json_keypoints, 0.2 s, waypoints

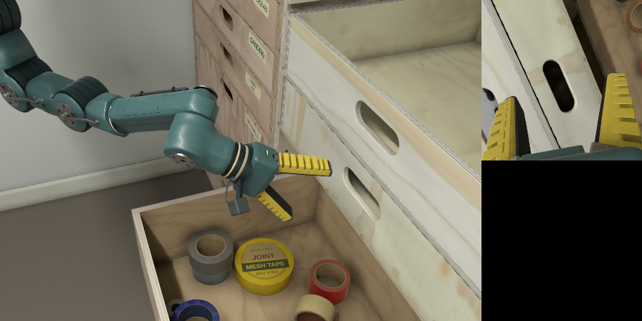R 508 491 500, 30 83 -47, -16 -44 -88, 92. Base. Camera 1034 163 1066, -73 27 -63, 34 94 1
{"arm": {"points": [472.0, 391.4, 556.4, 516.8, 515.8, 549.4, 499.2, 466.4, 450.7]}, "base": [0.0, 0.0, 0.000]}

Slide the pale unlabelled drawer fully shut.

{"done": true}
